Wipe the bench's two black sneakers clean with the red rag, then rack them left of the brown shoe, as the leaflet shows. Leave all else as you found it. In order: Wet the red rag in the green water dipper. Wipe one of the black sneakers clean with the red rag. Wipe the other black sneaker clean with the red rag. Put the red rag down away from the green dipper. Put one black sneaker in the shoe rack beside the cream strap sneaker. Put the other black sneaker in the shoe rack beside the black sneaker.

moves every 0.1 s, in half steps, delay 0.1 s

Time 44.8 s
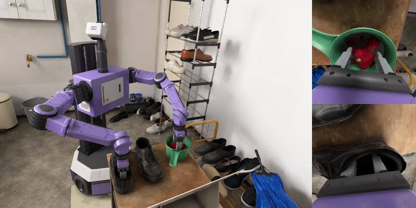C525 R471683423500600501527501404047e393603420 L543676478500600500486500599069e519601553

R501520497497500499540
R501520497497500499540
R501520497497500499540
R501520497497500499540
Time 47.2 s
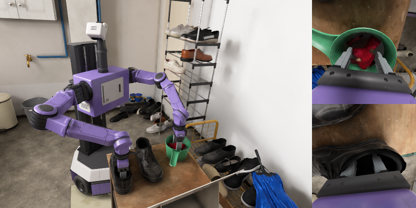C525 R471683423500600501527501404048e393603420 L543676478500600500486500599069e519601553

R501520497497500499540 L504518495
R501520497497500499540 L504530495
R501520497496500501540 L504538495
R501520497496500501540 L505542494
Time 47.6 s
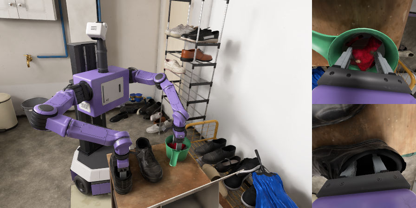C525 R471683423500600502527501404048e393603420 L543679478500600500487500599069e519602553

R501520497496500501540 L504542495
R501520497497500499540 L504540495
R501520497496500501540 L504530495
R501520497496500501540
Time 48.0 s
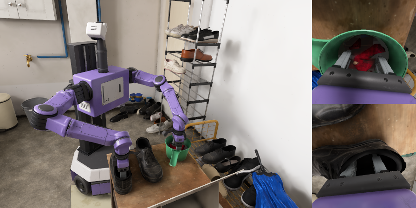C525 R471683423500600502527502404048e393603420 L543685478500600500487500599069e518606552

R501520497496500501540
R501520497497500499540 L505506497500498500490
R501520497497500499540e483508500 L505506497500498500490
R501520497496500501540e483510500 L505506497500500500490
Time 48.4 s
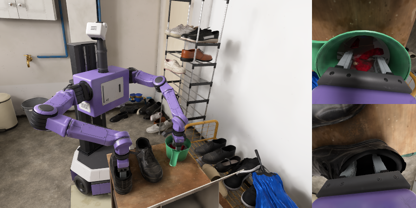C525 R471683423500600502527502404048e394603420 L543686478500600499486501599059e518607551

R501520497496500501540e486506500 L504506495503500501490
R501520497496500501540 L504506495503500501490
R502520499497502499540 L504506495501500502490
R502520499497502499540 L504506495500500500490
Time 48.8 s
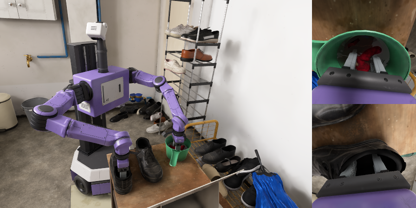C525 R471683422500600502527502404048e393604420 L543686478500600500486500599039e518607551

R502520499497502499540 L504506495500500500490
R501520497496500501540 L504506495500500500490
R499520498496500501540 L504506495500500500490
R499520498496500501540 L504506495500500500490
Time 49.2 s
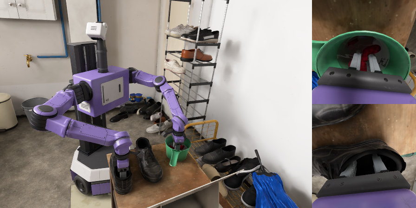C525 R471683422500600502527502404048e393604420 L543686478500600500486500599020e518606551

R499520498496500501540 L504506495501500502490
R502520499496500501540 L505506497501500502492
R502520499496500501540 L505506497501500502493
R502520499496500501540 L504506495500500500494
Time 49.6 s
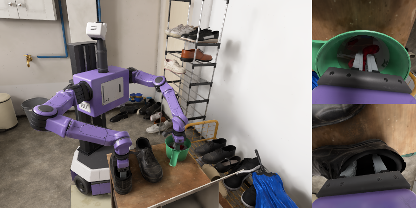C525 R471683422500600502527502404049e393604420 L543686478500600500486500599013e518607551

R501520497496500501540 L505506494500500500493
R499520498496500501540 L505506494500500500493
R499520498496500501540
R499520498496500501540
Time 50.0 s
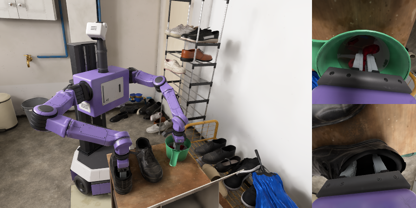C525 R471683422500600502527502404049e393604420 L543686478500600500486500599013e518607551

R502520499496500501540
R502520499496500501540
R502520499496500501540
R502520499496500501540
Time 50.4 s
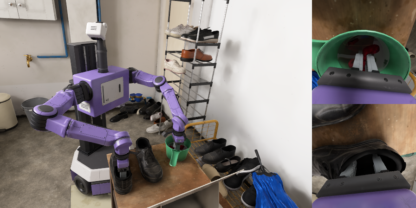C525 R471683422500600502527502404049e393604420 L543686478500600500486500599013e518607551

R499520498496500501540
R499520498496500501540
R499520498496500501540
R502520499496500501540
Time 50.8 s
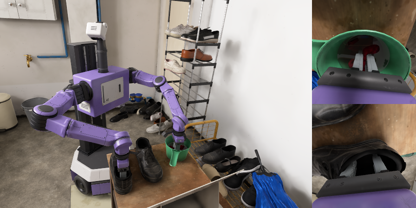C525 R471683422500600502527502404049e393604420 L543686478500600500485500599013e518607551

R502520499496500501540
R502520499496500501540 L504508495
R502520499496500501540 L505510494
R499520498496500501540
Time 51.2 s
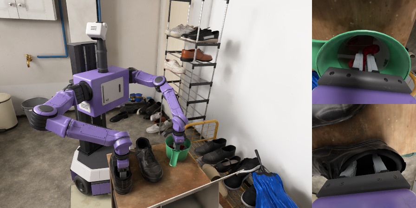C525 R471683422500600502527502404049e393604420 L543686478500600500485500599013e518607551

R499520498496500501540
R499520498496500501540 L504508495
R502520499496500501540
R502520499496500501540
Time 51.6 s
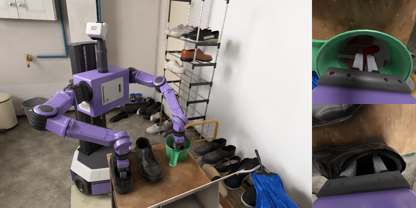C525 R471683422500600502527502404049e393604420 L543686478500600500485500599013e518607551

R502520499496500501540
R502520499496500501540
R499520498496500501540
R499520498496500501540
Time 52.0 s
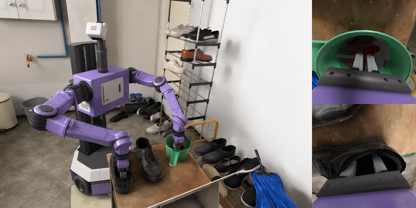C525 R471683422500600502527502404049e393604420 L543686477500600500485500599013e518607551

R499520498496500501540
R502520499496500501540
R502520499496500501540
R502520499496500501540
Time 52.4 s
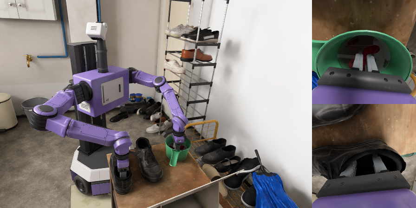C525 R471683422500600502527502404049e393604420 L543686477500600500485500599013e518607551

R502520499496500501540
R499520498496500501540
R499520498496500501540
R499520498496500501540
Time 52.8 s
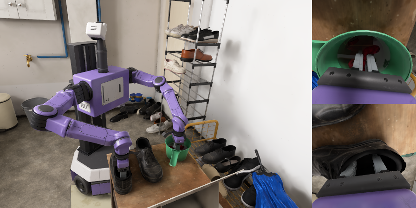C525 R471683422500600502527502404049e393604420 L543686477500600500485500599013e518607551

R502520499496500501540
R502520499496500501540
R502520499496500501540
R502520499496500501540
